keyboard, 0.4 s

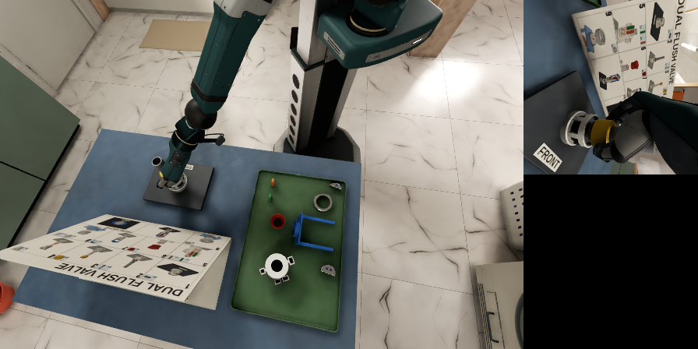R -321 634 290, -59 78 18, -28 2 -96, 40, tips 16 18 124, 21 73 126, 4 72 125. Base. Camera 1582, -7 91 40, 100 7 0

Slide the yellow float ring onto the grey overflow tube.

> f1 z10 thumb 0 -19 2 index 1 14 2 middle 0 11 1
